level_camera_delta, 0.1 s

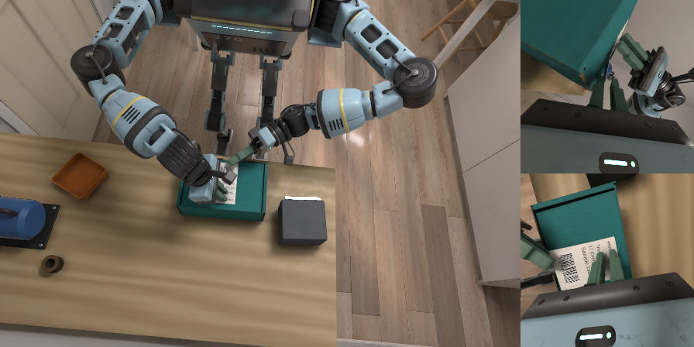R -40 793 279, 39 92 -6, -7 -4 -100, 10. L -14 786 373, -82 19 -55, -2 -95 -30, 12. Base. Camera 888, 7 92 40, 100 -8 0

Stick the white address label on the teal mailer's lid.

R499505500500500501500 L501497514
